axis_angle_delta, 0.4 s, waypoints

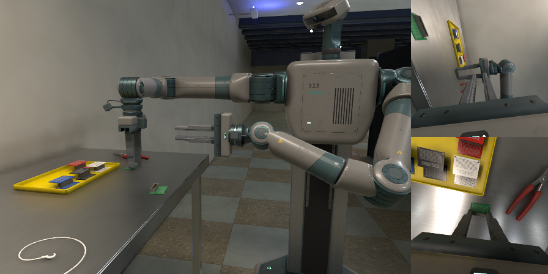R 360 -649 20, 0 0 -100, -99 -14 0, 43. L 384 -467 136, 3 -100 0, 0 0 100, 19. Camera 1214 -126 274, -94 -29 -17, -29 96 0

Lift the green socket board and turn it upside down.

right position: 0.2 0.6 3.3; rotation: 0.01 0.00 -1.00 11.8; gripper: 3.4
left position: 0.0 0.0 0.0
